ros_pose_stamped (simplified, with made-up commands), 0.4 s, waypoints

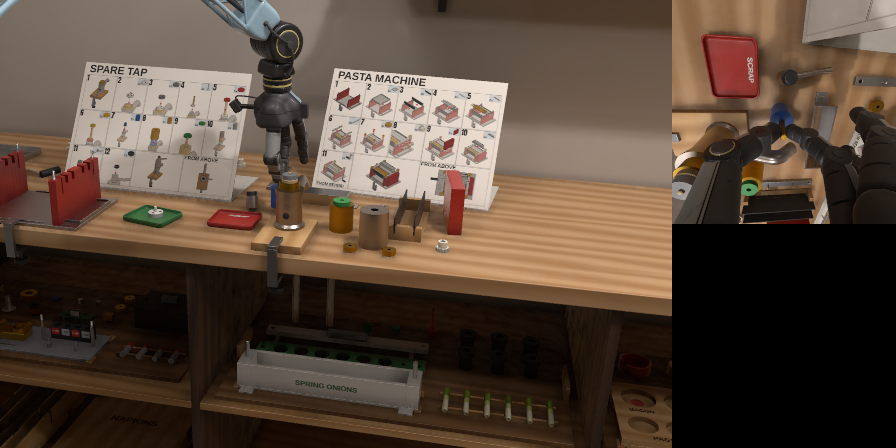R 781 -366 99, 8 0 -100, 100 3 8, 3, tips 0 -16 175, 30 94 176, 0 11 178, -30 95 177. Camera -794 -851 600, 91 21 -35, 23 -97 3
pose: {position: {x: 0.7807, y: -0.3657, z: 0.0989}, orientation: {x: 0.698, y: 0.715, z: 0.028, w: 0.031}}
gripper: {position: 0.0032}
thumb: {thumb_x: 0.0000, thumb_y: -0.0156, thumb_z: 0.1752}
index: {index_x: 0.0303, index_y: 0.0942, index_z: 0.1759}
middle: {middle_x: 0.0000, middle_y: 0.0109, middle_z: 0.1778}
ring: {ring_x: -0.0303, ring_y: 0.0945, ring_z: 0.1766}

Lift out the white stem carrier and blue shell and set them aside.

pose: {position: {x: 0.7811, y: -0.3652, z: 0.0728}, orientation: {x: 0.697, y: 0.715, z: 0.029, w: 0.034}}
gripper: {position: 0.0000}
thumb: {thumb_x: 0.0000, thumb_y: -0.0048, thumb_z: 0.1707}
middle: {middle_x: 0.0000, middle_y: -0.0068, middle_z: 0.1699}
ring: {ring_x: -0.0303, ring_y: 0.0941, ring_z: 0.1767}
